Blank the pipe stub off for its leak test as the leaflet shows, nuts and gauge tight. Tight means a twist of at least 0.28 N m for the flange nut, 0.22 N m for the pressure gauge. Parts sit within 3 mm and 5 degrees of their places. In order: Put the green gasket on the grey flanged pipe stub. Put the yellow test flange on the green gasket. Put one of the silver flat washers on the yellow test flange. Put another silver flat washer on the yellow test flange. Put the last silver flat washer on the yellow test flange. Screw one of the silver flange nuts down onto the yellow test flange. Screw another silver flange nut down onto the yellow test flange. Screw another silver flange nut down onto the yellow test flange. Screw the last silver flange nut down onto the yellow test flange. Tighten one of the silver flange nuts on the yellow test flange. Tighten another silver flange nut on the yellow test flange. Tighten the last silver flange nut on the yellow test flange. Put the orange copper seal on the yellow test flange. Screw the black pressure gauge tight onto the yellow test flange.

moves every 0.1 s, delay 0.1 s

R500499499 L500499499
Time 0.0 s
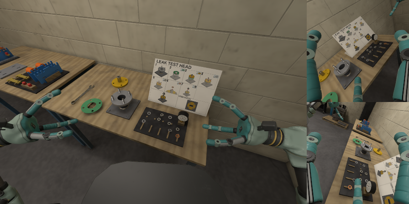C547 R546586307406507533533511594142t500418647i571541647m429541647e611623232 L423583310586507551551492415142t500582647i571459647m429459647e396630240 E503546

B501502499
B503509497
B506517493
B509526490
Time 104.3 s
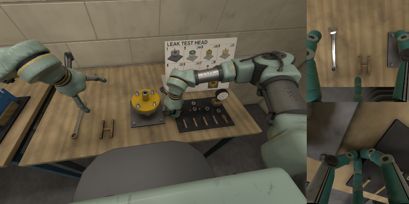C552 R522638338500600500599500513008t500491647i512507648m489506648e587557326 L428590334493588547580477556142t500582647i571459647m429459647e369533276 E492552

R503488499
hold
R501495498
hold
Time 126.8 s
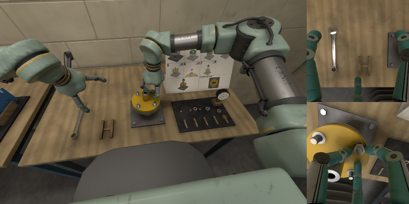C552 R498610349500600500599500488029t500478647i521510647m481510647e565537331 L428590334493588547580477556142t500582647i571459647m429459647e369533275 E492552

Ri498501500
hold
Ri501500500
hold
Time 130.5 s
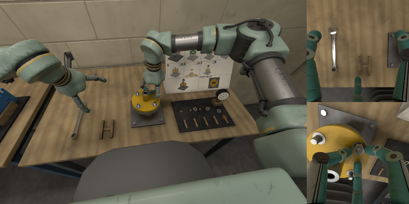C552 R499610351499600500599501488028t500477647i520511647m482510646e566539331 L428590334493588547580477556142t500582647i571459647m429459647e369533275 E492552

R502499527i499500500
R494500518t500506498
R484500503t500506498
R477499491t500502499
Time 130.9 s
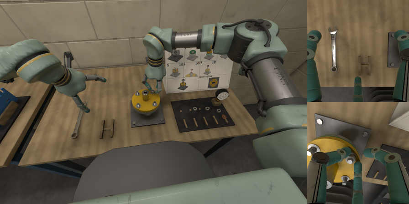C552 R498610358500600500599500488027t500478646i518511646m482511646e562539332 L428590334493588547580477556142t500582647i571459647m429459647e370533276 E492552

R477498486t500500501m499497500
R489498482t500499501
R504498482m501491499
R519499483
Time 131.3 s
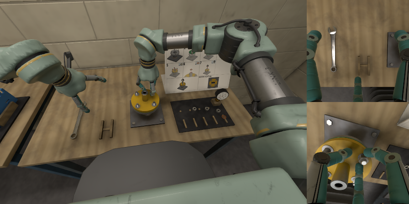C552 R492610354500600500599500488029t500478647i520510647m480512647e559539333 L428590334493588547580477556142t500582647i571459647m429459647e370533276 E492552

R524499485m500499500
R522499496i494502499m500501500
R514499510i492502498
R506499523i496501499
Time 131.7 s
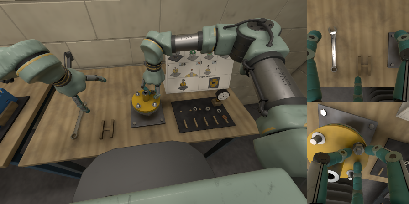C552 R499610351500600500599500488028t500478647i520510647m481511647e566538331 L428590334493588547580477556142t500582647i571459647m429459647e369533275 E492552

R502499528i499501500
R494500519t500506498
R484500504
R477499491
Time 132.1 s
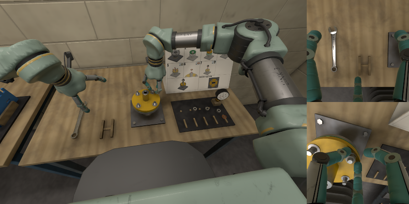C552 R499610358500600500599500488028t500477647i518511646m481511647e564539332 L428590334493588547580476556142t500582647i571459647m429459647e370533276 E492552

R477498485t500499500
R489498482t500499500m500494499
R504498482m503492498
R519499483m501496499
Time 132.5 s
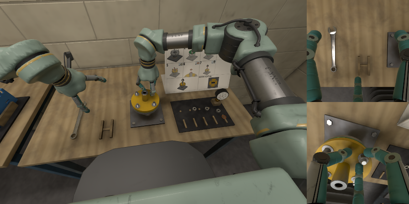C552 R492610354500600500599500488029t500478646i520510647m481513647e559539333 L428590334493588547580477556142t500582647i571459647m429459647e370533276 E492552

R524499484m500498500
R522500496i493506499
R515499509i489507498
R507498523i496501499
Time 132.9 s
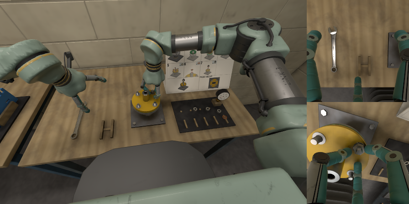C552 R499610351500600500599500488029t500477647i520511647m481511646e566538331 L428590334493588547580477556142t500582647i571459647m429459647e370533275 E492552

R503499527i500499500
R499500518t500506498
R495500500500499500500t500506498
R492499488501492500500t500502499
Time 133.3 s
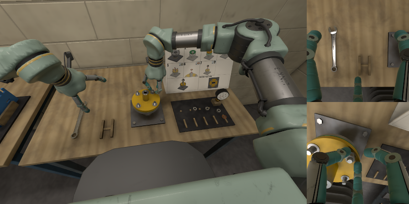C552 R499610358500600499599500488028t500478646i519511646m481511646e564539332 L428590334493588547580477556142t500582647i571459647m429459647e370533276 E492552

R493498486501481500500t500500501
R495499490501464500500
R498499496500452500500
R500499499500461500500
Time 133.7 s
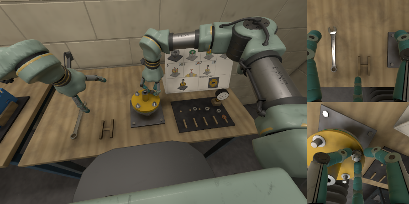C552 R496610354500600500598500518027t500478647i519511646m481511646e562537332 L428590334493588547580477556142t500582647i571459647m429459647e370533276 E492552

hold
R501499499500495500500
hold
hold
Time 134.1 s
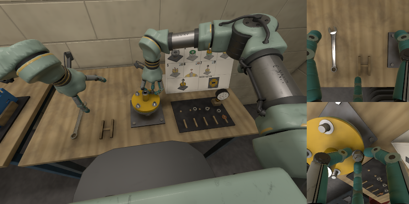C552 R496610354500600500590500543027t500478647i519511646m481511646e561536332 L428590334493588547580477556142t500582647i571459647m429459647e370533275 E492552

Rt500505499i497498500m503499500
Rt500506499i496498500m504498500
Rt500506499
Rt500504500i496498500m504498500
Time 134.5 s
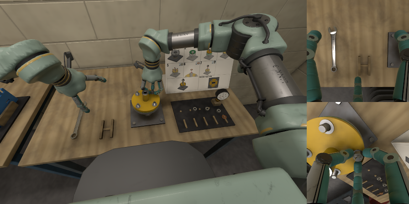C552 R496610354500600500590500543019t500484646i516509646m484509646e561536332 L428590334493588547580477556142t500582647i571459647m429459647e370533276 E492552

Rt500499500i496498500m504498500
R502499499i496498500m501499500
Rt500506498i494497497m506496497
Rt500517492i481489488m519489488
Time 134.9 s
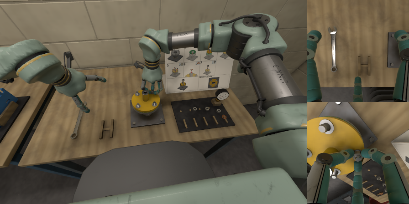C552 R496610354500600500590500543016t500483646i514508647m486508647e562536332 L428590334493588547580477556142t500582647i571459647m429459647e370533276 E492552

Rt500521489i476486483m525486483
hold
Rm523487484
R501499499500503500500i477488484
R501499499500506500500
R501499499500511500500
